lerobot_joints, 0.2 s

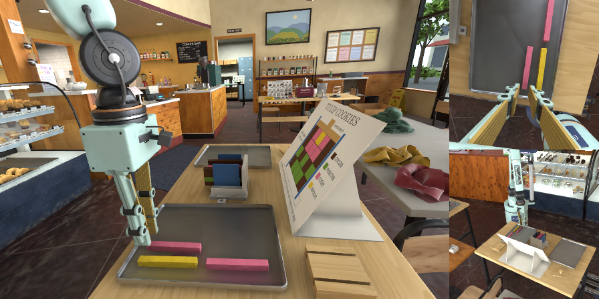R joints -9 21 141 1 18 40, 484 76 56, 0 1 -100, -53 -85 -1, 25. Torso joints 58. Base. Camera 489 -356 367, 38 86 -33, 90 -42 -5
{"j1.pos": -9.3, "j2.pos": 20.7, "j3.pos": 141.4, "j4.pos": 0.9, "j5.pos": 17.7, "j6.pos": 40.2, "grip.pos": 14, "t1.pos": 58.0, "forward.pos": 0.0, "left.pos": 0.0, "turn_left.pos": 0.0}

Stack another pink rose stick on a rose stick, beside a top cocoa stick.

{"j1.pos": -9.6, "j2.pos": 22.1, "j3.pos": 141.9, "j4.pos": 0.5, "j5.pos": 16.0, "j6.pos": 40.7, "grip.pos": 14, "t1.pos": 58.0, "forward.pos": 0.1, "left.pos": 0.1, "turn_left.pos": 0.0}
